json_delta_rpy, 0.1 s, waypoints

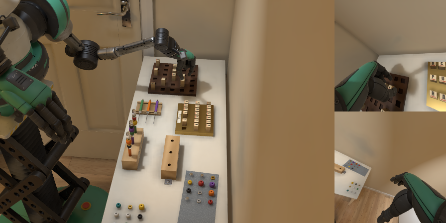R 367 -308 479, -1 0 -100, 100 0 -1, 96, tips 15 -12 123, 21 106 124, 4 106 125, -13 107 122, -28 104 102. L 461 448 95, 0 0 -100, -56 -83 0, 12, tips 15 -28 124, 15 -66 125, 6 -43 74, -10 -40 66, -22 -39 59. Base. Camera 795 -789 1036, -24 71 -66, 95 31 0

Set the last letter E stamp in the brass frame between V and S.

{"right": {"position": {"x": 0.0, "y": -0.1, "z": -0.4}, "rotation": {"roll": -0.1, "pitch": -0.5, "yaw": 0.0}, "thumb": {"thumb_x": 0.0, "thumb_y": 0.1, "thumb_z": 0.0}}, "left": {"position": {"x": -22.1, "y": 76.6, "z": -0.9}, "rotation": {"roll": 0.1, "pitch": 0.2, "yaw": 28.4}, "grip": 0.13, "thumb": {"thumb_x": 0.1, "thumb_y": 0.6, "thumb_z": 0.0}, "index": {"index_x": -0.6, "index_y": -0.1, "index_z": -0.3}, "middle": {"middle_x": -0.1, "middle_y": -0.3, "middle_z": -0.6}, "ring": {"ring_x": -0.1, "ring_y": -0.9, "ring_z": -0.5}, "little": {"little_x": 0.2, "little_y": 0.0, "little_z": -0.3}}, "base": {"forward": -0.2, "left": 0.6, "turn_left": 0.0}}
